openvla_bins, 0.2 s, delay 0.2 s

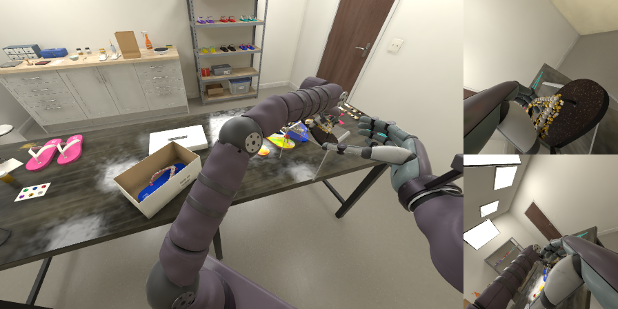R 251 -44 375, -53 -45 72, 83 -44 34, 114, tips 15 -24 137, 21 109 141, 4 109 141, -13 110 136, -28 111 118. L 394 -121 776, 5 46 89, -98 20 -4, 70, tips 15 8 140, 21 -76 141, 4 -79 141, -13 -92 137, -27 -78 121. Camera 674, 0 -72 -69

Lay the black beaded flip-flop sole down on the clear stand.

128 128 128 128 128 128 255 128 128 128 128 128 128 128 128 128 128 128 128 128 128 128 128 128 128 128 128 128 125 128 131 128 128 127 129 128 127 128 128 127 128 128 128 128
